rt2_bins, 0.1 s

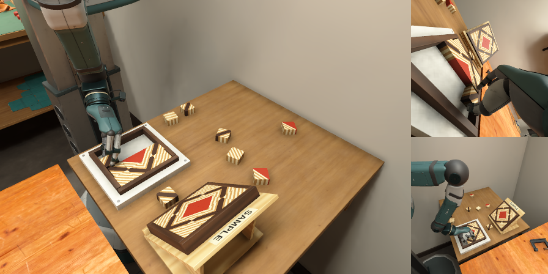R 374 -180 43, 19 -41 -89, 95 -14 27, 27, tips 16 18 125, 15 75 126, 7 44 70. Base. Camera 913 -381 575, -51 54 -67, 73 68 0

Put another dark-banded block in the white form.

0 130 128 128 129 128 129 186 128 128 128 128 128 128 128 128 128 128 128 128
